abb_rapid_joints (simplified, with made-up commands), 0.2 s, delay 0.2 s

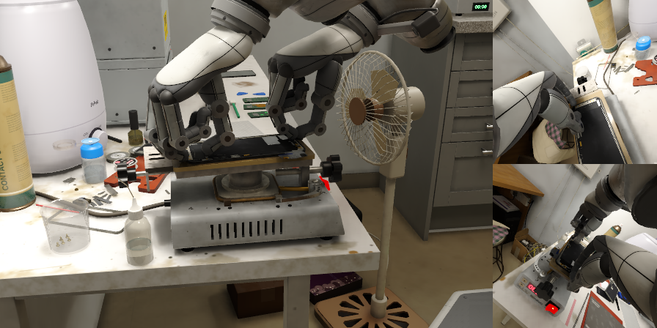R joints 83 14 -77 98 34 -87 91, 633 185 109, 17 3 -98, 97 19 18, 0, tips 18 43 122, 20 56 124, 7 48 68, -11 47 60. L joints 93 57 -97 97 67 -64 87, 758 239 109, -9 -3 -100, -94 -32 9, 6, tips 17 -35 122, 18 -67 124, 7 -47 80, -11 -44 71. Torso joints 563. Camera 756 805 325, -9 -92 -38, -99 10 -2
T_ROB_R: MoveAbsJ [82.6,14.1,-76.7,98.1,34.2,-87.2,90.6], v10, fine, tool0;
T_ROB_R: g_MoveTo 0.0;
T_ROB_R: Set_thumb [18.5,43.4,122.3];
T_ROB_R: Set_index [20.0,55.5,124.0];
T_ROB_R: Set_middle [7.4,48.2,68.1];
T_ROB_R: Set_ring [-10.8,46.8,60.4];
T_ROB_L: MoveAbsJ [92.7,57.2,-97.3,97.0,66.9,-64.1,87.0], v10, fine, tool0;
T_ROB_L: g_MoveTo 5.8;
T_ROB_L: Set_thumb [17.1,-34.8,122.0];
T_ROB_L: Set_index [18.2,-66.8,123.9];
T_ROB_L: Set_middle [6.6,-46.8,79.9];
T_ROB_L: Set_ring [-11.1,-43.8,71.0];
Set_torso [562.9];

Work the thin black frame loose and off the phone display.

T_ROB_R: MoveAbsJ [82.6,13.9,-76.7,97.9,34.1,-87.0,90.6], v30, fine, tool0;
T_ROB_R: g_MoveTo 0.2;
T_ROB_R: Set_thumb [17.5,73.4,104.3];
T_ROB_R: Set_index [26.9,24.3,96.9];
T_ROB_R: Set_middle [7.4,47.9,68.1];
T_ROB_R: Set_ring [-10.8,46.9,60.4];
T_ROB_L: MoveAbsJ [93.4,54.4,-97.6,95.8,68.0,-72.7,101.0], v60, fine, tool0;
T_ROB_L: g_MoveTo 1.8;
T_ROB_L: Set_thumb [17.2,-34.7,122.0];
T_ROB_L: Set_index [19.1,-58.5,121.0];
T_ROB_L: Set_middle [6.2,-47.3,79.5];
T_ROB_L: Set_ring [-11.1,-43.8,71.1];
